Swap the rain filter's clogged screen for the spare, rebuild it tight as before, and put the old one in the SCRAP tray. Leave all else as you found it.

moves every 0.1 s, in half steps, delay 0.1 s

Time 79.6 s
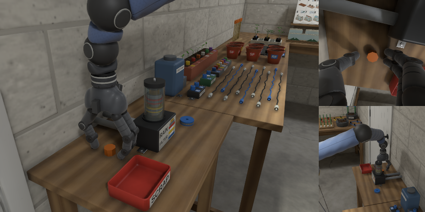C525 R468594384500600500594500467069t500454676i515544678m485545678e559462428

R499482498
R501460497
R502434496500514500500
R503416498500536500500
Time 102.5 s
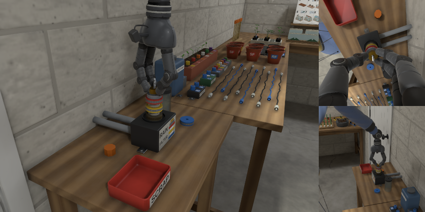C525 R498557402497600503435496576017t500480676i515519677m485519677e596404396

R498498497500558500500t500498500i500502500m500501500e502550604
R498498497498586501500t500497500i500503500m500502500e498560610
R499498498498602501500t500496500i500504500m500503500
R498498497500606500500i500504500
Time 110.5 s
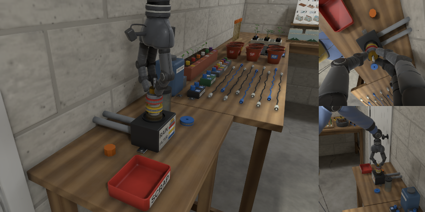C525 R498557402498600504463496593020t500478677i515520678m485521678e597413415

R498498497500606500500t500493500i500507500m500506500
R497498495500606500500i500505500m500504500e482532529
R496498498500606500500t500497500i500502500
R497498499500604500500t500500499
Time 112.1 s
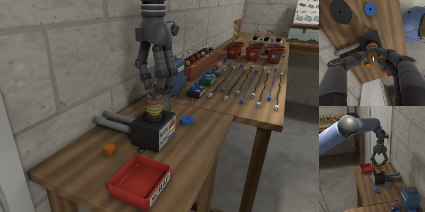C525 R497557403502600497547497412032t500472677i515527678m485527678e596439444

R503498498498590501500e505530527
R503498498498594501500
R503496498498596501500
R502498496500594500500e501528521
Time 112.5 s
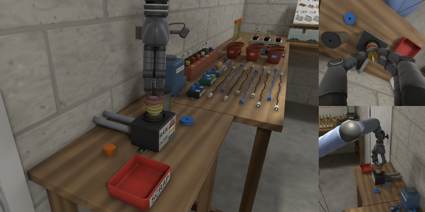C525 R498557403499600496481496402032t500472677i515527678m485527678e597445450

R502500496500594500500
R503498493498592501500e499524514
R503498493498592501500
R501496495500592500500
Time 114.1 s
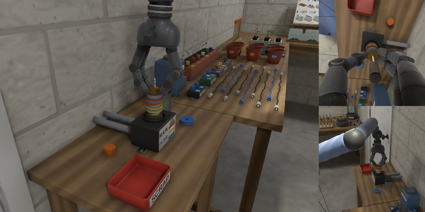C525 R498557402496600502406496534019t500479677i515520679m485521678e595451453

R500498500500448500500t500505497i500497498m500497498
R501498502500420500500t500508496i500494497m500493497
R501496502502406499500t500509496i500493497e510488497
R500496500502406499500t500510497m500493498
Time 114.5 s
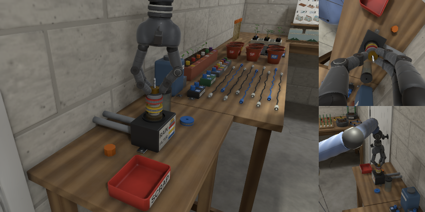C525 R498557403496600499401496489017t500480676i515519678m485519678e597450453

R497496499502406499500i500492498e504482491
R498496501502406499500i500493498
R497496499500408500500e502480487
R497496499500408500500
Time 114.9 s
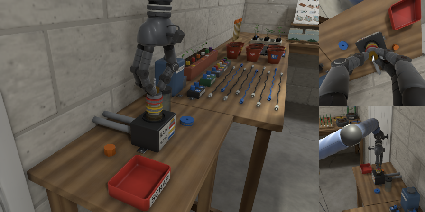C525 R498557403498600497431496427016t500480677i515518678m485519678e598445450

R497496499503404501500
R496496498503402501500e494474478
R496496498502402499500
R496496498502404499500e491472470
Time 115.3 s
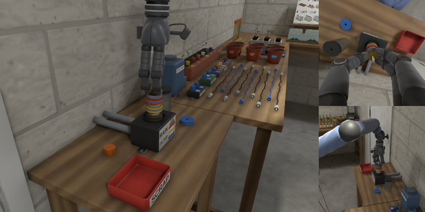C525 R498557403500600496496496400016t500480677i515518678m485519678e597439445

R495496496500404500500
R497496495500402500500e489470467
R497496495502402499500
R496496493503400501500
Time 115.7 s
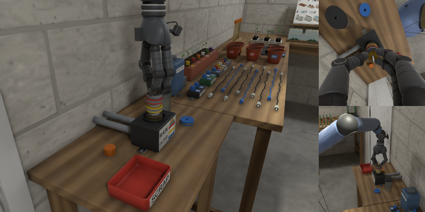C525 R497557403503600497564496423016t500480677i515518678m485519678e595432438

R499496494501400502500e494468462
R499496494500400500500
R500496493502398499500
R500498493503398501500e496468458
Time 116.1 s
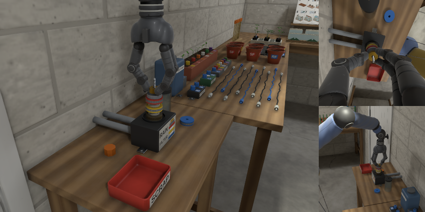C525 R497557403504600499599496488016t500481677i515519678m485519678e594425429

R500498493501396502500
R502496492500394500500
R503496493502394499500e499468456
R503498493502396499500
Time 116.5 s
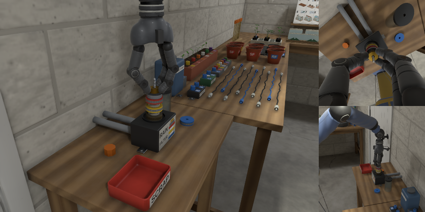C525 R497557402503600502579496562016t500481677i515519678m485519678e594417419

R504498495502394499500
R504496495500394500500e505472462
R505498497500394500500
R503496498500394500500
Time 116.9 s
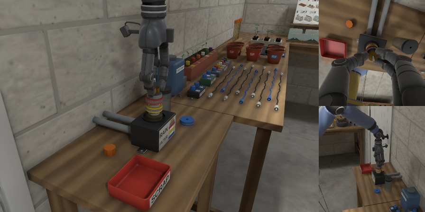C525 R497557402501600504511496599016t500481677i515519678m485519678e595410410

R503496498502396499500
R504498500502400499500e505480465
R502496499500430500500
R501496497500470500500
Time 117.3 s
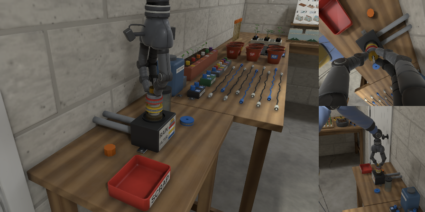C525 R498557402498600504441496580016t500481677i515519678m485519678e597406403

hold
hold
R499498498500512500500t500506497i500495498m500495498e499514526
R499498498500528500500t500501500i500499500m500499500e499530557
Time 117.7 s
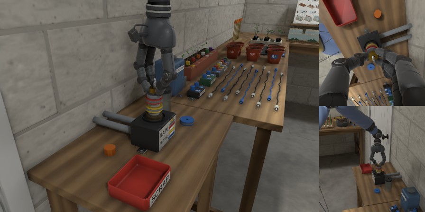C525 R498557402498600503436496577016t500481677i515519678m485520678e597407405

R498498497500558500500t500499500i500501500m500501500e497546581
R498498497501588502500t500498500i500503500m500502500
R498498497500600500500t500497500i500504500m500504500
R497498495500602500500t500495500i500506500m500506500
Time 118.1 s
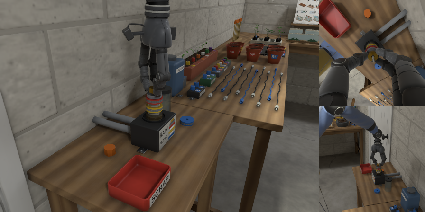C525 R498557402499600504481496598021t500478677i515521678m485521678e596415418

R495498496500602500500t500494500i500507500
R496498498498602501500i500505500
R497500499498600501500i500502500e489534532
R498500501500600500500
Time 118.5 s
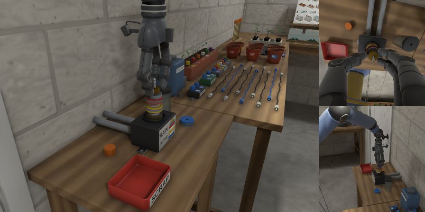C525 R497557402502600503555497584033t500472677i515527678m485526678e594422426

R497496499500602500500
R499498498500602500500t500501500
R500498500500602500500e493536535
R500498500500602500500
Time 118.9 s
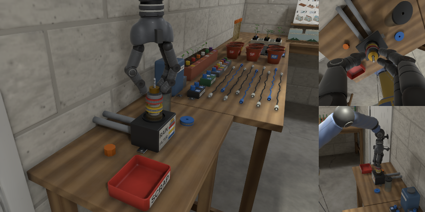C525 R497557402504600501597496523033t500472677i515527678m485527678e593429433

R500498500500600500500
R500500500500598500500e500536535
R501498502500592500500
R502498499500586500500e506520522
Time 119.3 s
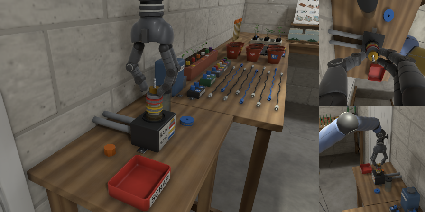C525 R497557403503600498587496450032t500472677i515527678m485527678e594437441

R503498498498586501500e507516519
R503498498498592501500
R504498500500596500500e507532531
R503498498500596500500
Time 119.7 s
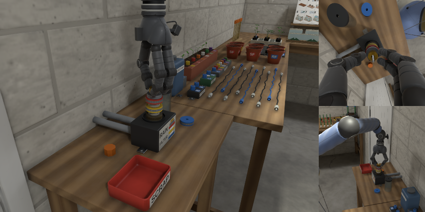C525 R497557403501600496537496407032t500472677i515527678m485527678e596441446

R502498496500594500500e504532526
R502498496498594501500
R502498496498594501500e503528521
R502498496500594500500
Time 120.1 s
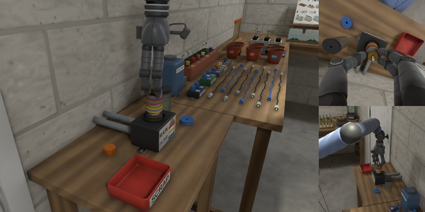C525 R498557403498600497459496409032t500472677i515527678m485527678e597447451

R504498495500592500500
R501498495498592501500e498524515
R501498495498594501500
R500498493500594500500e493520509
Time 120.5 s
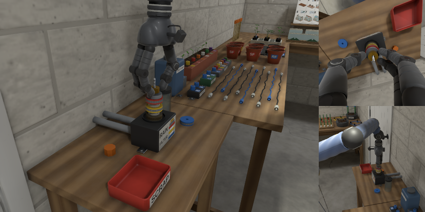C525 R498557403496600498414496450032t500472677i515527678m485527678e597452454

R501500495500586500500
R500496496500554500500
hold
hold
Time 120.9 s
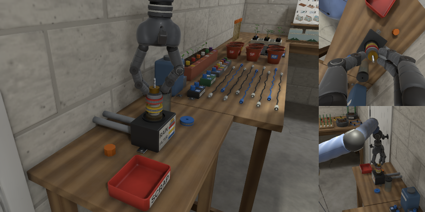C525 R498557403496600500400496498032t500472677i515527678m485527678e596454455

R500498496500500500500
hold
R501498497
Rt500505500i500495500m500495500
R501498497500498500500t500512500i500487500m500488500e502490496
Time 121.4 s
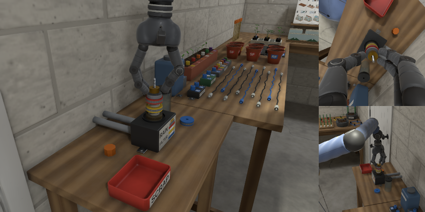C525 R498557403496600500400496498031t500473677i515527678m485526678e596454455

R501498497500494500500i500487500m500488500e505482492
R501498497500488500500t500504499i500497499m500497499e504488495
R501498497500476500500t500507496i500495497m500496497
R500498500500448500500t500512494i500492495m500492496
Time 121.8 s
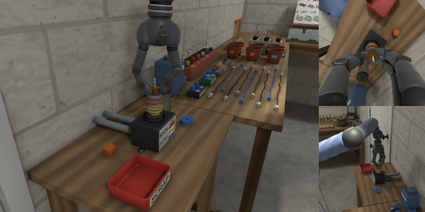C525 R498557403496600500401496488019t500479677i515521679m485520678e597451453

R498498501502422499500e504488495
R497496499502410499500t500513495i500490497m500491497
R497494499502406499500e503480489
R497496499500406500500
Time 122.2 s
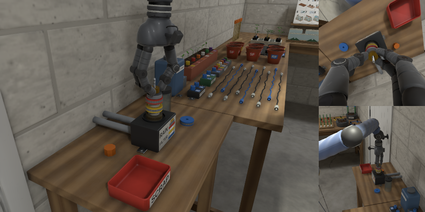C525 R498557403497600498427497431016t500480676i515520678m485519678e597447451

R497496499500406500500e501478486
R497496499501406502500
R498496497503406501500
R498496497502404499500e492472472
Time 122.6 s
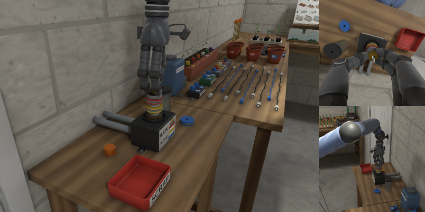C525 R498557403500600496499496400016t500480676i515519678m485519678e597442448

R497496495502402499500
R497496495502404499500
R497496495502404499500e490470468
R497496495501402502500
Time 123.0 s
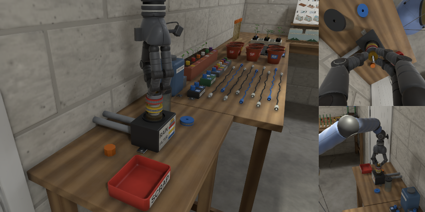C525 R497557403503600497558496419016t500480676i515519678m485519678e595435440

R499496494501402502500e493468465
R499496494502402499500
R499496494502400499500
R499496494502398499500e495470461
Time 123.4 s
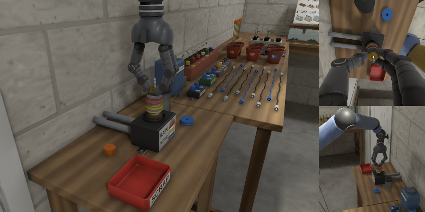C525 R497557403504600499598496480016t500480676i515519678m485519678e594428432

R501496495501398502500
R500496493501398502500e500468461
R501496495502398499500
R503496493502396499500
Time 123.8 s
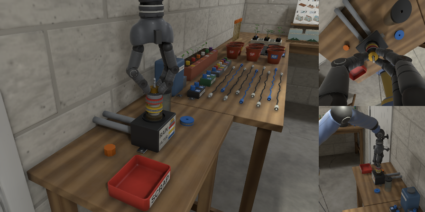C525 R497557402503600503584496554016t500481676i515519678m485519678e594420423

R503496493500394500500e503470463
R504496495500394500500
R505498497502396499500
R503496498502396499500
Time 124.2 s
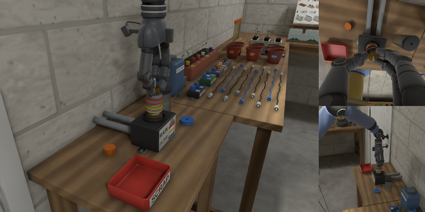C525 R498557402501600504521496598016t500481676i515519678m485519678e595413414

R503494498500398500500e507474465
R503494498500400500500
R503496498500400500500
R502496499500428500500
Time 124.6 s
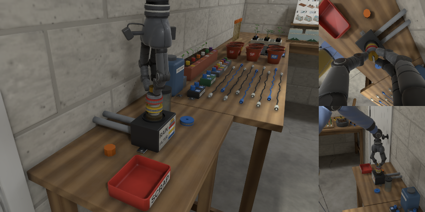C525 R498556402498600503447496585016t500481676i515519678m485519678e597408406

R502496499501470502500
hold
R500498496500500500500
R498496497
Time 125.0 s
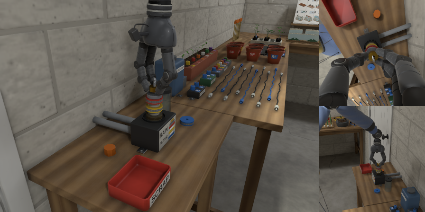C525 R498556402497600503436496577016t500481676i515519678m485519678e597407405

R499484498t500510496i500492497m500493497
R501464497t500509497i500493497m500493498
R502446496m500494498
R500436496500502500500t500508497
